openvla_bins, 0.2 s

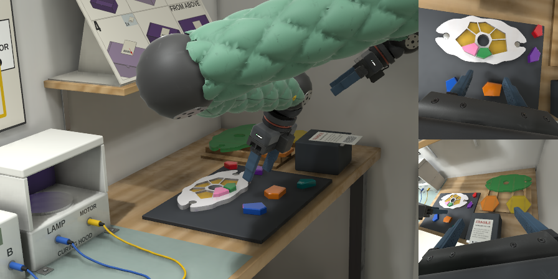R 315 -130 1735, -78 58 23, 15 -18 97, 110. L 107 67 1525, -28 82 50, 62 -25 75, 66. Camera 578, -4 -96 -29

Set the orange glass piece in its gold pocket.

128 128 128 128 128 128 255 135 128 128 129 157 135 153
